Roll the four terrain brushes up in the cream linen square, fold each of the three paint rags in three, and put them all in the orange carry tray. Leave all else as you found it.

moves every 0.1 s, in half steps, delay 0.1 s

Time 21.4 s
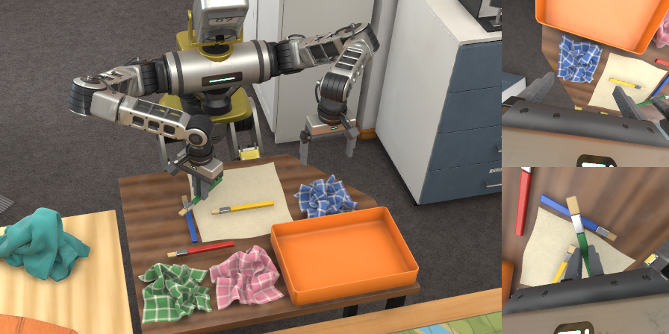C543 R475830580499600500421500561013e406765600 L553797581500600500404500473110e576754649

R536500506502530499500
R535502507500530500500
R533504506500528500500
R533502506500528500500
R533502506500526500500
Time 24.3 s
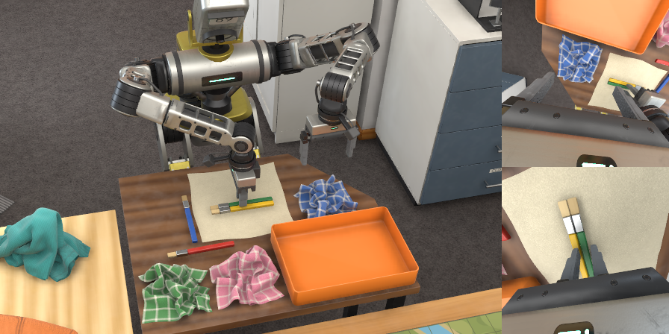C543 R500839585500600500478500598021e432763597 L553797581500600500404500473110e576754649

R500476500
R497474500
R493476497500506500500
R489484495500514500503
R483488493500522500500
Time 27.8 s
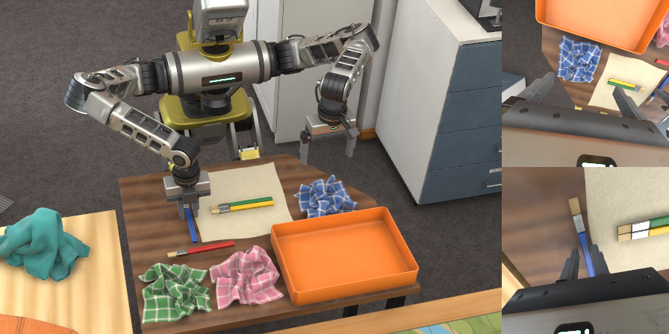C543 R466840571501600500597499523024e403764601 L553797581500600500404500473110e576754649

R500510500
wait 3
R500498500500500500496
hold
R500500500
hold
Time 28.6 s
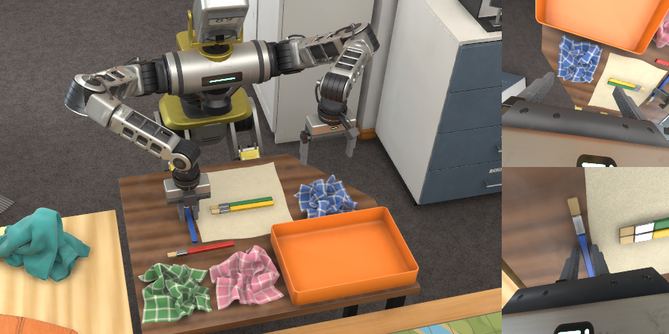C543 R466842571500600500597500523024e404765601 L553797581500600500404500473110e576754649

hold
hold
R500500500501500502496
R500500500500500500496
R500500500500500500496
R500500500500500500496
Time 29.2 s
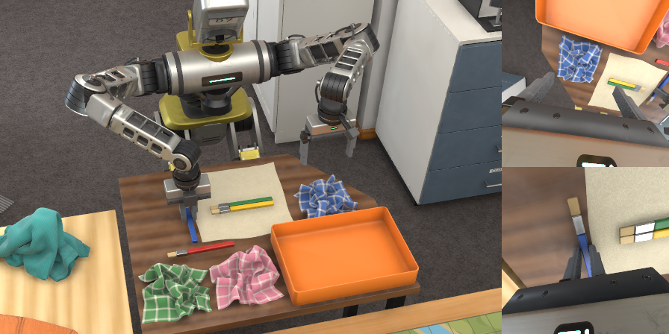C543 R466842571500600500597500523016e404765601 L553797581500600500404500473110e576754649

R500500500500500500496
hold
R500500500500500500497
R500500500500500500497
R500500500500500500497
R500500500500500500497
R500500500500500500497
R500500500500500500497
R500500500500500500497
R500494500500500500497
R500486500500500500497
R500474500500500500497
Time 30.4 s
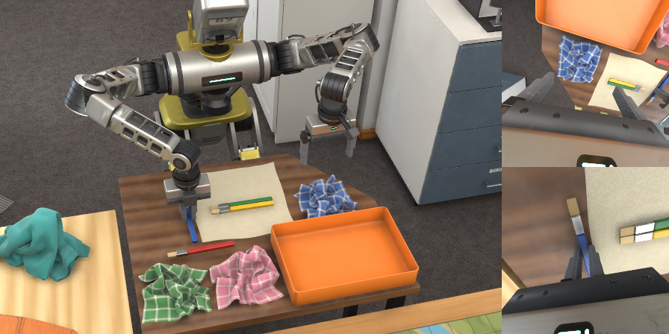C543 R466842571500600500597500523013e404765601 L553797581500600500404500473110e576754649

R500464500500500500497
R504464502500496500497
R510472503500488500497
R518478505500480500497
R523480506500470500506
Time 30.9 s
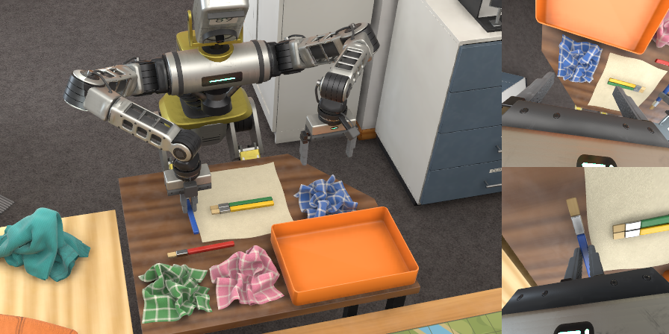C543 R467834572500600500596500527013e403762602 L553797581500600500404500473110e576754649

R527484508500464500500
R529490509500464500500
R529494509500464500500
R526496506500466500500
R525498507500468500500
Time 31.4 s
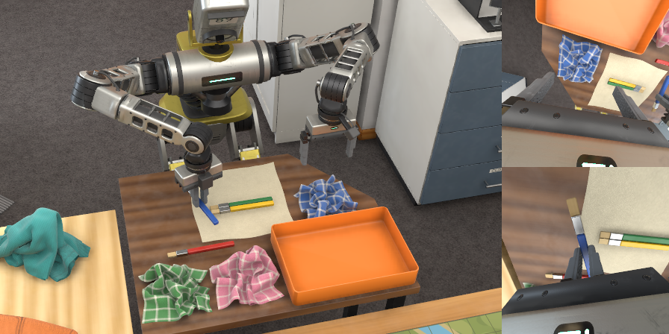C543 R474830574500600500583500556013e408762601 L553797581500600500404500473110e576754649

R525500507500470500500e519496496
R525502507500470500500
R525502507500468500500
R525500507499468498500
R525500507499468498500
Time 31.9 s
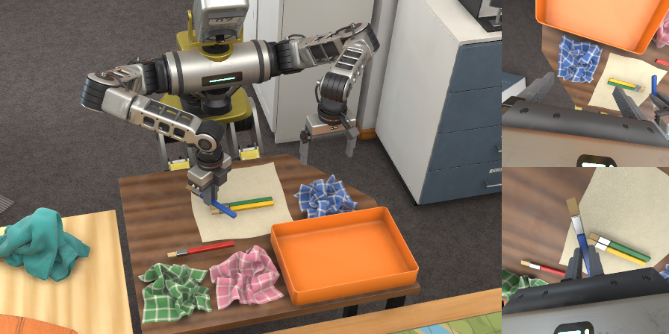C543 R480830575500600500563500578013e414762599 L553797581500600500404500473110e576754649

R526500506500468500500
R527502508500468500500
R526502509500468500500
R523502508500468500500
R523502506500470500500
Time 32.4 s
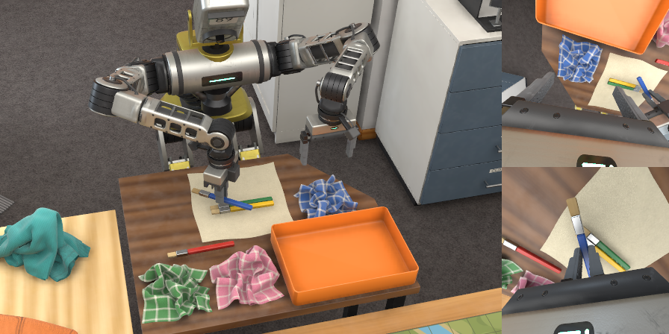C543 R487830578500600500537500593013e419764597 L553797581500600500404500473110e576754649

R523502506500470500500
R525502507500470500500
R522502507500472500500
R522504507500472500500
R521504505500474500500
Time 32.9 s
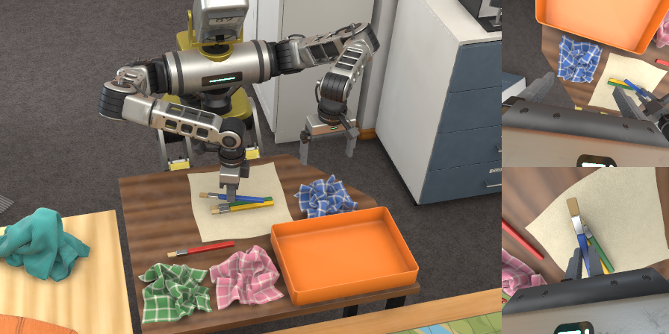C543 R494831579500600500509500600013e424766596 L553797581500600500404500473110e576754649

R519504506500476500500
R519504506500476500500
R518512505500476500500e514502500
R517522503500478500500
R511528502499484498500
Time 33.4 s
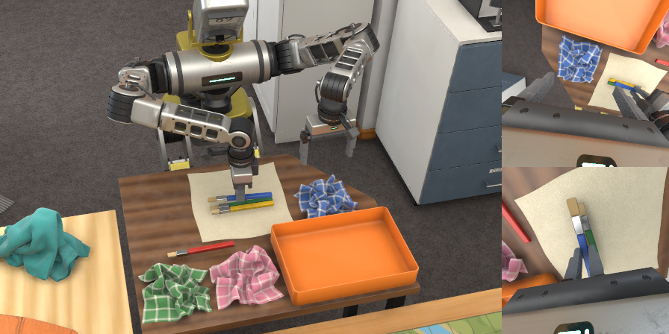C543 R499833581500600500485500599013e429767595 L553797581500600500404500473110e576754649

R506526501
R501520502
R500512500
R500506500
hold
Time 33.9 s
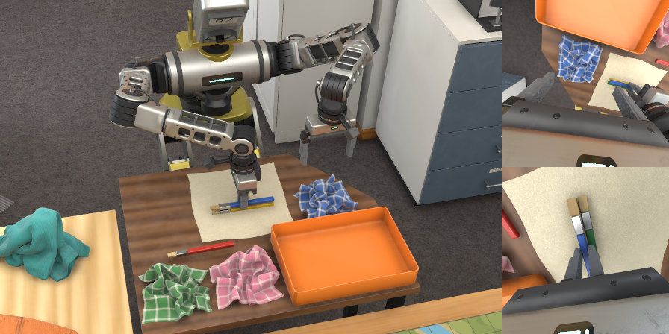C543 R501838581500600500478500598013e431770594 L553797581500600500404500473110e576754649

hold
hold
R500502500
R500504500
hold
R500500500501500502510
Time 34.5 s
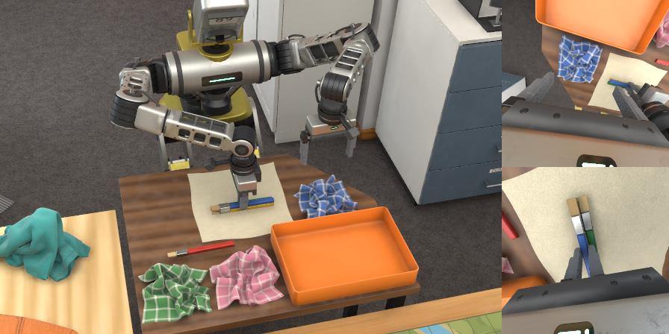C543 R501839581500600500478500598013e431770594 L553797581500600500404500473110e576754649

R500500500
hold
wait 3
R500490500
R500480500
R497470495
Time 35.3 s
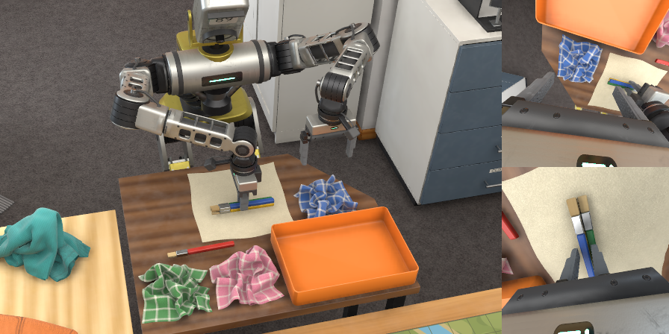C543 R501839581500600500478500598023e431770594 L553797581500600500404500473110e576754649

R490466485500498500503
R469470456
R449480428500496500500
R440492415
R441500417500498500500
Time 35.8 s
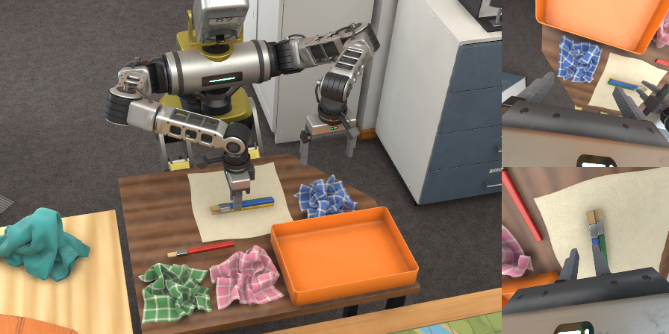C543 R494831572500600500477500597026e426769594 L553797581500600500404500473110e576754649

R441506417
R441510417
R449516428500498500500
R460518443
R472524461498498501500
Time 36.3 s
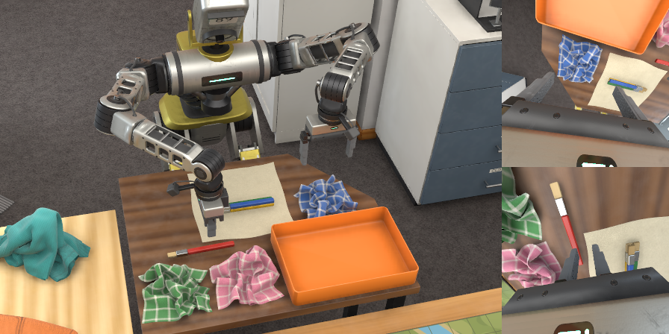C543 R479833550500600501475499597026e421775593 L552797581500600500404500473110e576754649

R483530475
R492532489e499510498
R498528497e497508500
R503520500e500506500
R502514499e500504500
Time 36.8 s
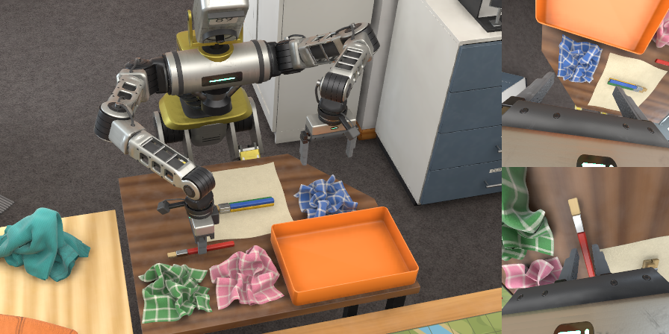C543 R475840544500600500474500597026e421779592 L553797581500600500404500473110e576754649

R500506500
hold
hold
hold
R500500500500500500496
hold
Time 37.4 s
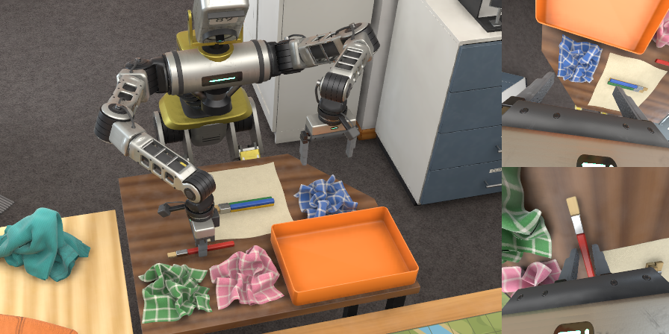C543 R475842544500600500474500597026e421779591 L553797581500600500404500473110e576754649

R500500500500500500496
R500500500500500500496
R500500500500500500496
R500500500500500500496
R500500500500500500496
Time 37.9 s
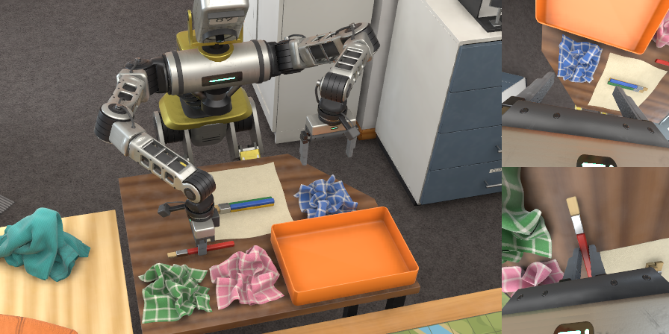C543 R475842544500600500474500597016e421779591 L553797581500600500404500473110e576754649

R500500500500500500496
hold
R500500500500500500497
R500500500500500500497
R500500500500500500497
R500500500500500500506
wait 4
R500488500
R501476502
R503462505
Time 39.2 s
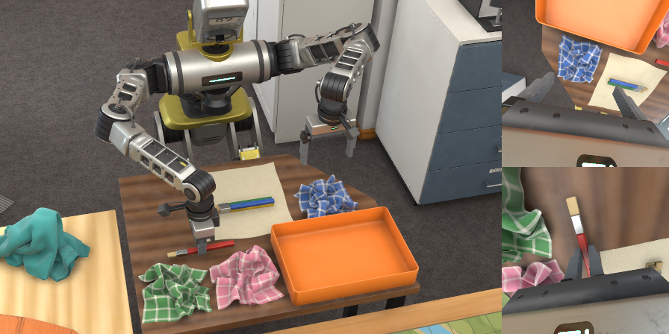C543 R475841544500600500474500597013e421779592 L553797581500600500404500473110e576754649

R509456513
R529456541
R547462567500502500500
R555476581
R554490587502502499500
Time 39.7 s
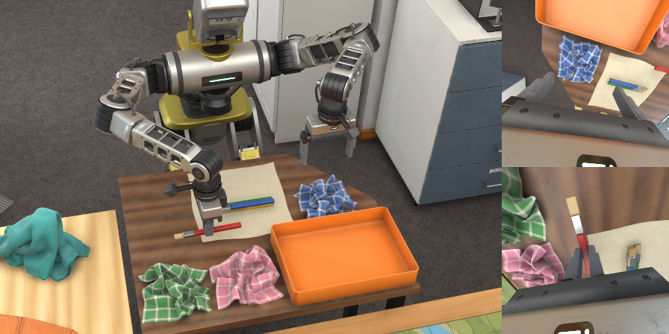C543 R481831553500600500475500597013e421773593 L553797581500600500404500473110e576754649

R554500591502502499500e513478508
R554504591500504500500e523476508
R550506585
R543508575502502499500
R531514554
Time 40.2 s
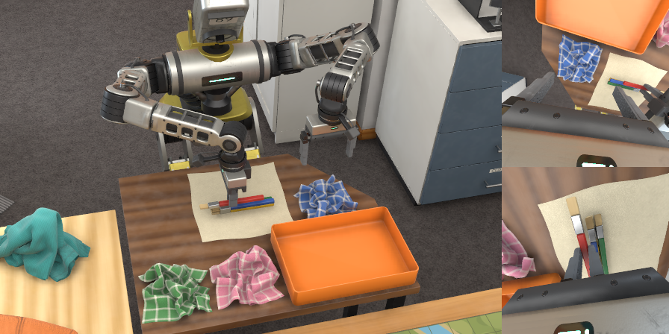C543 R495830576500600499477501597013e426767595 L553797581500600500404500473110e576754648

R519520531
R510524515
R505526507
R501518502
R500510500
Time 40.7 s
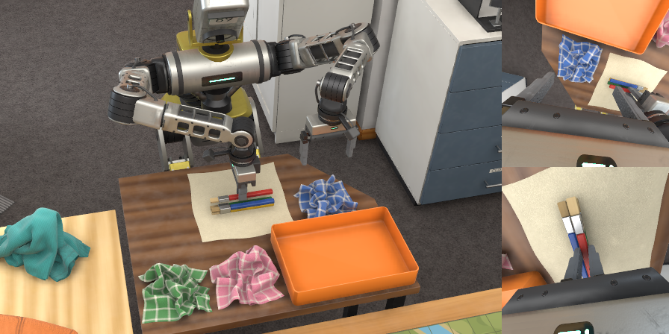C543 R500835585500600500478500598013e430768595 L553797581500600500404500473110e576754649

hold
R499502498
hold
hold
R500500500500500500510
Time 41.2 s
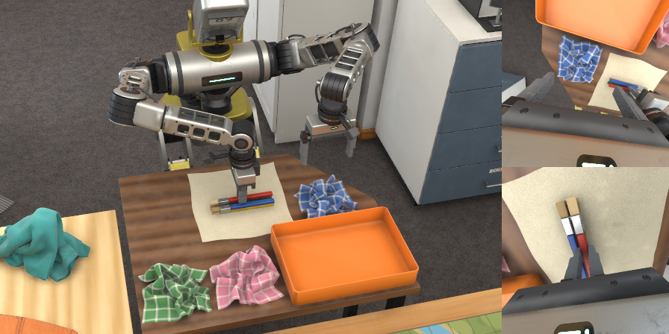C543 R500837585500600500478500598013e430769595 L553797581500600500404500473110e576754649

R500500500500500500509
hold
hold
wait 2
R500494500 L500502500500494500497
R500486500 L497504500500488500491
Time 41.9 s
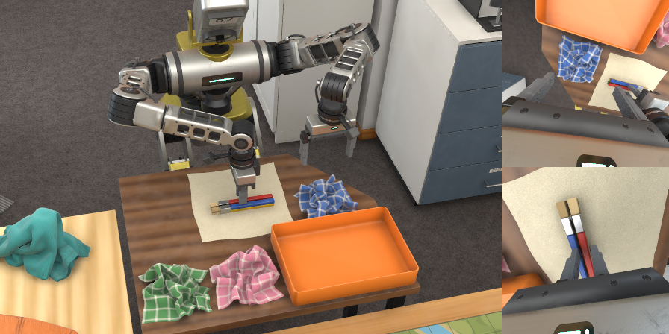C543 R500837585500600500478500598022e430769595 L553797581500600500404500472110e576754649

R500476500 L496508498500482500500
R500472500 L494510499500474500484
R499478498 L493514497500470500500
R498488497500500500503 L492514496500472500494
R494494492 L490518497500472500500
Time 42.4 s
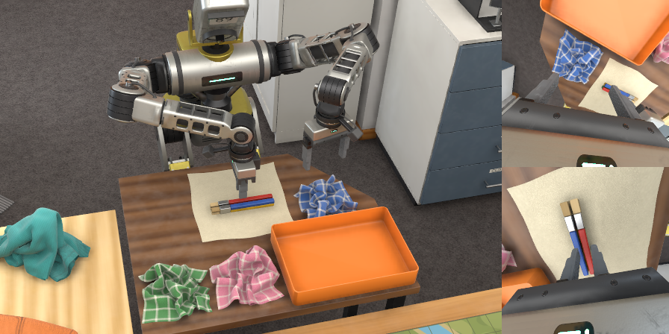C543 R500831585500600500478500598022e429767595 L551800581500600500412500452088e576754648

R489496488 L489520495500470503493
R487496485500500497500 L488520496500470503500
R485498482 L487522495500472503493
R482498481500500497500 L485522493500472503500e495500496
R479498478500500497503 L485524493500472503494e493498497
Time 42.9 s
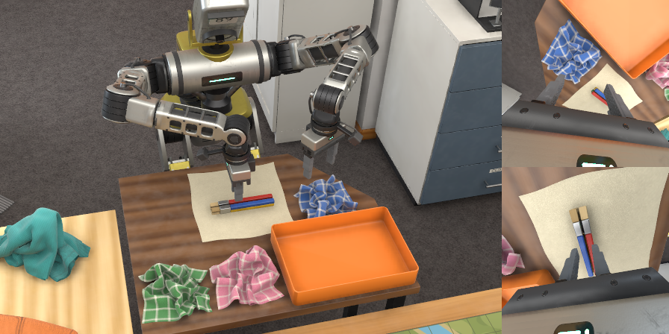C543 R496830581502600500478500598025e426767595 L548806580498600500428498431074e575755647

R478498476500500497500 L484524494500470503500
R479498473502500496500 L484526494501470504493
R478498472 L484528494501472504500
R479498473500500497500 L483528493501472504495
R479498473499500496500 L481528491499472506500
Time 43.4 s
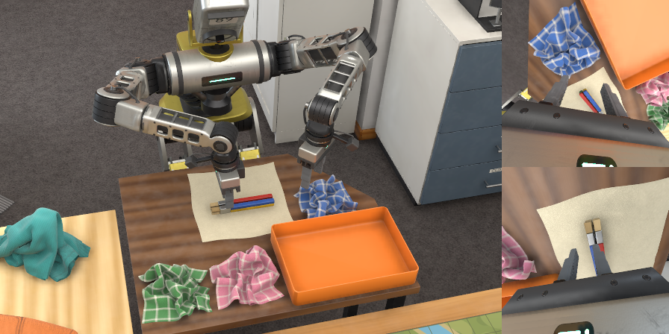C543 R491830574505600502478499598028e420769595 L544813578495600499450497414056e574756645

R480498475501500494503 L481528491501472504494
R481500477 L483530493501470504500
R482500478500500497500e487500502 L483530493501470504495
R482502478500500497500 L481530491501470504500
R482504478500500497500 L479532488502468503494
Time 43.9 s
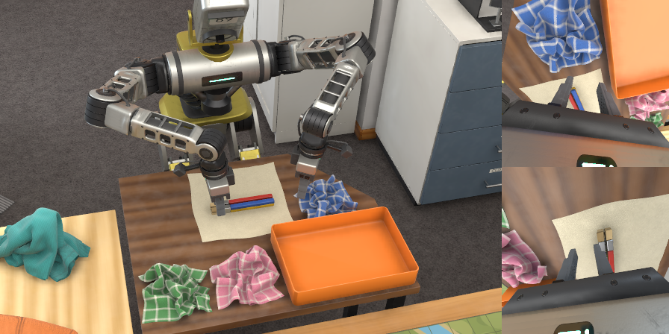C543 R485829567509600502478500598031e415771595 L539821576491600498476496403045e573758643

R485512479502500496500 L477536484503464505500e481506484
R485514479 L476536483502464506496e480508482
R484516477500500497500 L474536484501464504500e487516482
R486518480500500497500 L477536484502466503497e495528479
R488522484500502497500 L481536487503472505500e495526482
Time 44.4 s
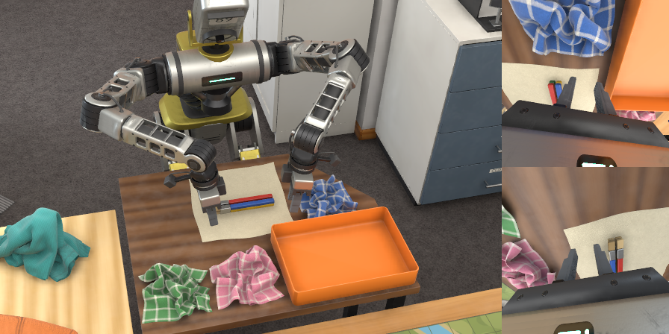C543 R481833561512599503478499597031e412773595 L532830572488599497509498400032e569760638

R491522487500500497500 L485534489502480503500
R495520493 L491530494501490502500
R499520498 L496526498498496501500
R500520500 L500524500
R500520500 L500522500500500500500
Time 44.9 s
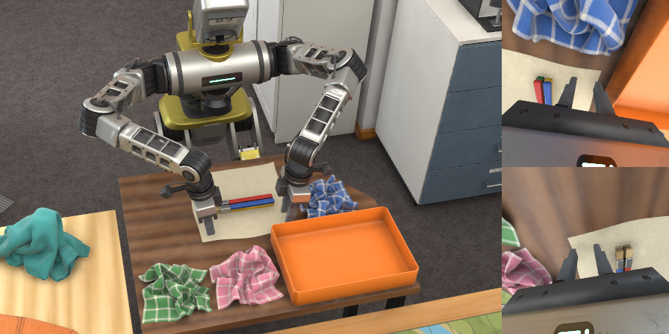C543 R480838559513599504478499597031e411777594 L529839570487599496522499402032e567765634

R500518500 L500516500
R500512500 L500508500
L500504500
hold
hold
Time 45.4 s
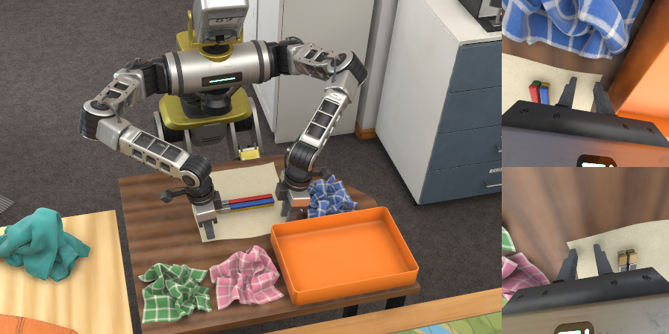C543 R479842559513599504478499597031e411779593 L530842569487599496522499402032e568767634

hold
R502502499 L500500500
L500504500
R500504500 L500506500
L500506500
R500504503500500500496 L498506501500500500496
R501504504 L498508504
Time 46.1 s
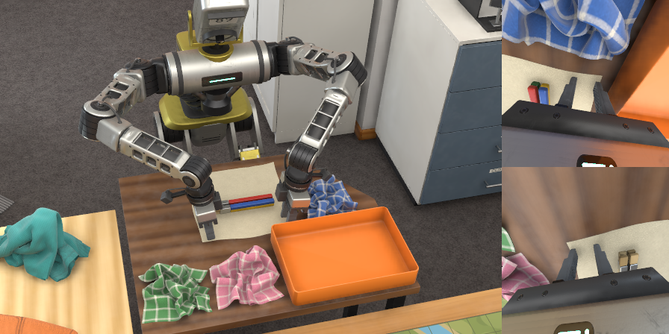C543 R480842559513599504478499597031e411779593 L530842569487599496522499402032e568767634

R501504504500500500496 L498508504500500500496
R499504506 L499508506
R499504506500500500496 L499508506500500500496
R499504506 L499508508
R498506504502500499496 L499506508502500499496
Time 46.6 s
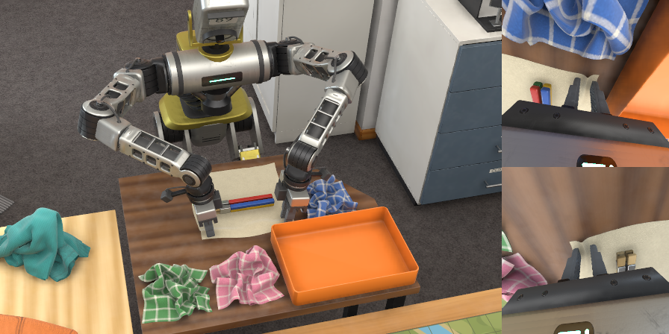C543 R480842560513599503478500597019e410779594 L529842570487599496522499402020e568767634

R496506505
R497506507501500502496 L499508506501500502496
R497508507 L500508507
R499508506501500502497 L500508507500500500497
R497508507 L497508507
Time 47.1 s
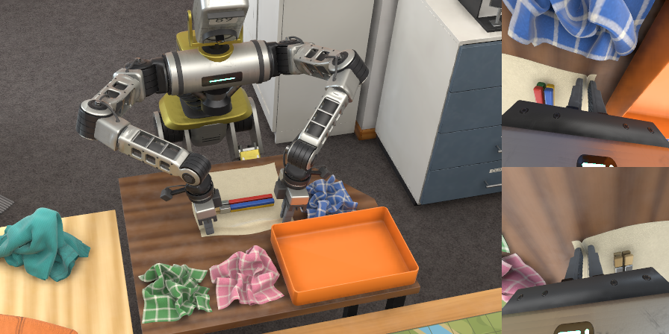C543 R479842562513599503478500597011e409779594 L529842572486599496522499402012e569767635

R497508507502500499497 L499508506502500499497
R498508504
L501506502
R498508501501500502500
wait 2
R500500503498500501500 L500500503497500500500
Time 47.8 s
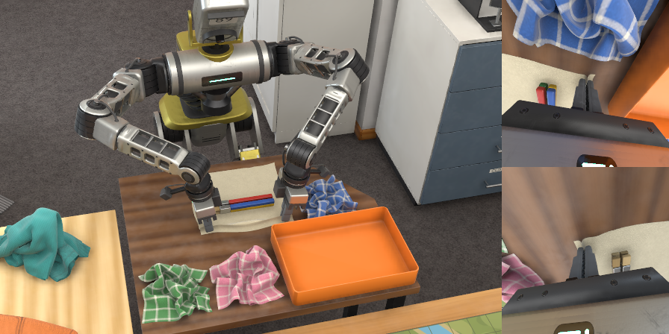C543 R479842563514599503478500597002e408779594 L529842573487599496522499402002e569766635

R498492504494502499500 L500490507493500497500
R497478507486502498500 L498478511488498496500e515478521
R497470510479500495500 L498470514479498495500e523474530
R498472514475500493500 L496472515474500494500e521468534
R496476515473500492500 L496476515471500491500e513462535
